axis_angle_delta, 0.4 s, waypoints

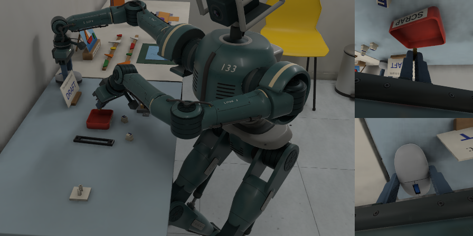R 265 -664 822, -3 5 -100, 70 71 1, 57. L 332 -318 855, 7 -64 -77, 100 10 1, 6. Base. Camera 1014 803 1585, -58 -63 -52, -74 67 3

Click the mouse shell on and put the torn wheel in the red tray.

right position: 0.0 0.0 -0.9; gripper: 4.7
left position: 0.2 0.5 -3.4; gripper: 0.0
base: 0.0 0.0 0.0
